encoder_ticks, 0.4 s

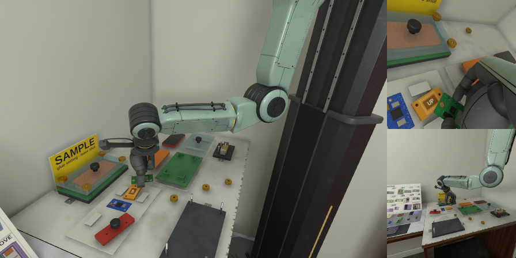R joints -6 -1 91 -29 -94 93, 471 -49 65, -2 13 -99, 2 -99 -13, 18, tips 22 30 129, 23 82 130, 8 53 82, -13 49 74. Torso joints 835. Base. Camera 456 515 496, -23 -89 -40, -97 23 6
1975,2042,3086,1715,979,3111,18,22,30,129,23,82,130,8,53,82,-13,49,74,835,0,0,2048

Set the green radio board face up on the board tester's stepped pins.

2072,1979,3149,1738,882,3293,3,22,34,127,23,78,129,8,53,82,-13,49,73,835,0,0,2048
